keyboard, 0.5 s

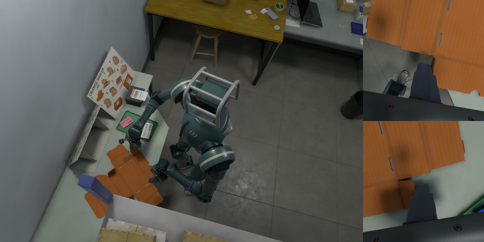R -243 1618 580, -23 96 -14, -62 -3 78, 0. L -71 1616 365, -20 96 -20, -63 3 78, 0. Base. Camera 1671, 5 90 44, 100 -5 0

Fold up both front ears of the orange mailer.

R> d14 r10 s22 L> a7 r2 w1 i1 e1 j1
